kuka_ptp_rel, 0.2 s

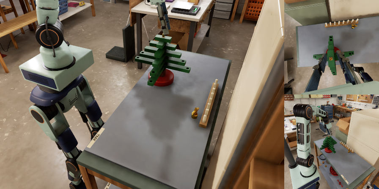R joints -39 10 0 102 -10 54 34, 445 291 314, 28 6 -96, 18 -98 0, 41. Torso joints 438. Base. Camera 750 -615 707, -33 69 -64, 91 42 -1

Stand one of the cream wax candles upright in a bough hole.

PTP_REL {A1 4.56, A2 3.52, A3 0.28, A4 -2.89, A5 3.18, A6 -2.67, A7 -13.59}
GRIP(24.5)
